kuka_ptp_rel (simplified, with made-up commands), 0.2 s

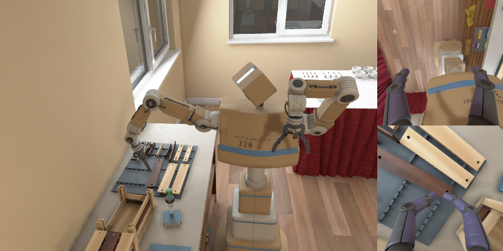R joints -7 122 -81 95 -3 45 63, 40 -624 127, -6 29 -95, 87 48 9, 11, tips 0 -14 146, 0 14 147. L joints 151 17 -94 108 -84 60 -87, 251 132 438, 0 0 -100, 0 -100 0, 126, tips 0 75 146, 0 -74 147. Torso joints 534. Base. Camera 1462 -80 1271, -85 -17 -50, -16 98 -6

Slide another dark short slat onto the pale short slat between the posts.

R: PTP_REL {A1 -2.00, A2 1.30, A3 -8.41, A4 4.86, A5 4.97, A6 -5.72, A7 -13.27}
R: GRIP(12.8)
L: PTP_REL {A1 0.26, A2 -0.13, A3 -0.17, A4 -0.35, A5 -0.19, A6 0.23, A7 -0.42}
SET_torso({t1 -1.4})
